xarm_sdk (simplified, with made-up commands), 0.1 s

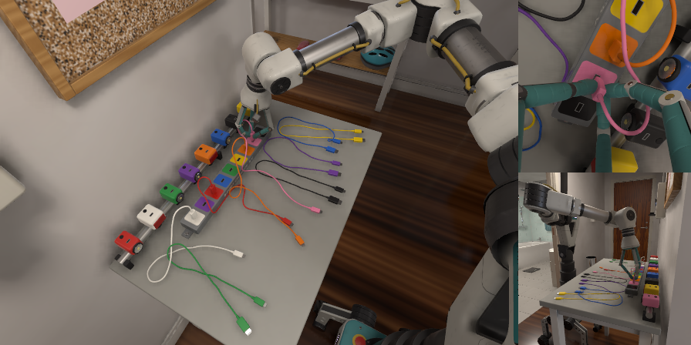R 630 -345 56, 21 -5 -98, 98 -2 21, 2, tips 0 -14 197, 1 1 199, -5 1 198. Base. Camera 277 201 681, 32 -53 -79, -88 -47 -4
arm.set_servo_cartesian([630.3, -345.0, 55.8, 167.9, 2.7, 88.1])
arm.set_gripper_position(7)
arm.move_thumb(0.0, -14.4, 197.2)
arm.move_index(1.4, 1.1, 199.2)
arm.move_middle(-5.1, 1.5, 198.5)
base.move(0.0, 0.0, 0.0)

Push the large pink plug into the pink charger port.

arm.set_servo_cartesian([628.7, -344.7, 52.2, 168.1, 2.7, 88.1])
arm.set_gripper_position(360)
arm.move_thumb(0.0, 24.6, 178.2)
arm.move_index(-48.6, -27.9, 160.2)
arm.move_middle(44.9, -25.5, 162.5)
base.move(0.0, -0.1, 0.0)
